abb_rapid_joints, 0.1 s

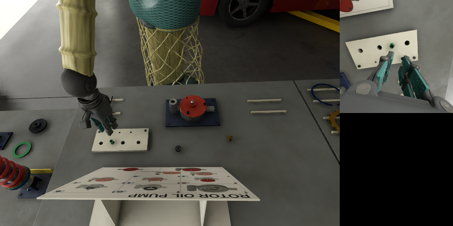R joints 134 13 -29 102 21 -34 4, 660 -564 72, -1 0 -100, -78 -63 1, 24. Torso joints 667. Base. Camera 1091 -475 632, -55 20 -81, 42 91 -6
MoveAbsJ [134.3,12.8,-28.8,102.1,21.0,-34.4,4.2], vmax, fine, tool0;
g_MoveTo 23.8;
Set_torso [667.0];
Set_base [0.0,0.0,0.0];

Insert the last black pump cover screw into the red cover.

MoveAbsJ [132.8,13.9,-30.4,100.9,23.0,-34.2,4.4], vmax, fine, tool0;
Set_base [0.1,0.0,0.0];
